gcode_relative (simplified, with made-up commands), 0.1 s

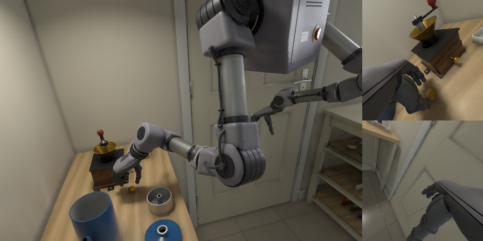R 147 -263 850, 0 0 -100, 100 0 0, 96, tips 15 -12 123, 26 105 124, 5 106 125, -16 106 122, -40 102 103. L 313 415 851, 0 0 -100, -71 -71 0, 41, tips 15 -19 124, 23 -74 125, 5 -75 125, -11 -40 66, -27 -38 59. Base. Camera -295 679 1360, 68 -61 -41, -69 -72 -7

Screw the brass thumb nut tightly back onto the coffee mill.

T2 G91 G1 X-0.6 Y-0.7 Z-11.3
